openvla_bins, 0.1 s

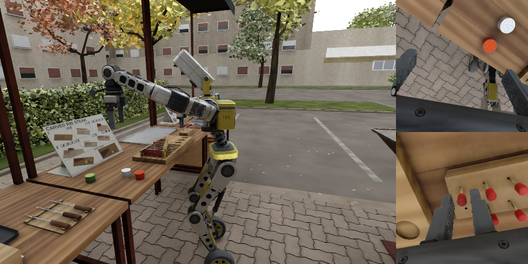R -140 -49 1856, 1 97 25, 29 -25 92, 22. L -348 -39 928, 1 97 26, -4 -26 97, 110. Base. Camera 518, -1 -97 -26

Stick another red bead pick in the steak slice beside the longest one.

128 130 128 128 128 127 51 128 128 128 128 128 128 255 128 128 128
